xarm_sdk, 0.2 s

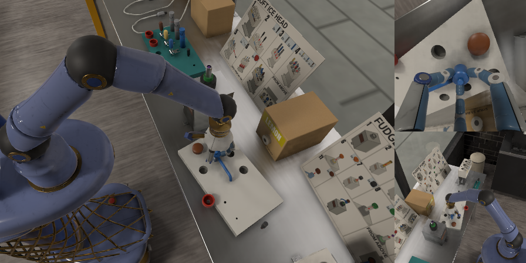R 555 -99 60, 1 0 -100, 75 66 1, 28, tips 0 -21 146, 19 12 146, -19 11 146. Camera 343 -461 847, 19 50 -84, 94 -34 1
arm.set_servo_cartesian([554.9, -99.0, 59.7, 179.3, 0.3, 131.3])
arm.set_gripper_position(166)
arm.move_thumb(0.0, -21.2, 146.2)
arm.move_index(19.1, 11.7, 146.0)
arm.move_middle(-19.1, 10.8, 146.0)

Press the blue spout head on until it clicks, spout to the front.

arm.set_servo_cartesian([555.0, -99.0, 65.0, 179.3, 0.3, 131.0])
arm.set_gripper_position(76)
arm.move_thumb(0.0, -2.3, 137.2)
arm.move_index(-3.9, -2.6, 132.1)
arm.move_middle(2.9, -2.3, 133.0)
